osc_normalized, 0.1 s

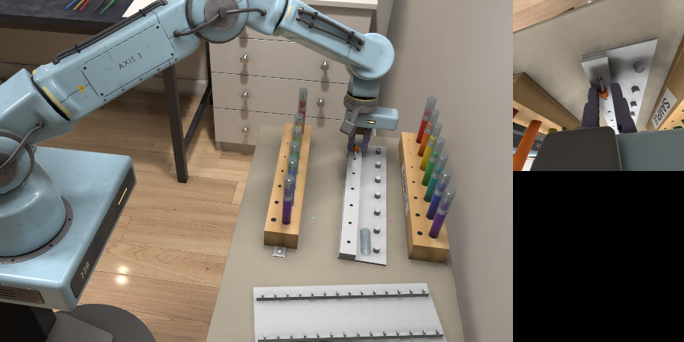R 632 333 33, -1 -14 -99, 100 -5 0, 17. Camera 546 -500 684, -11 74 -67, 99 15 1

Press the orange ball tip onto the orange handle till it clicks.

[0.000, 0.000, 0.000, 0.001, -0.007, 0.000, 0.53]
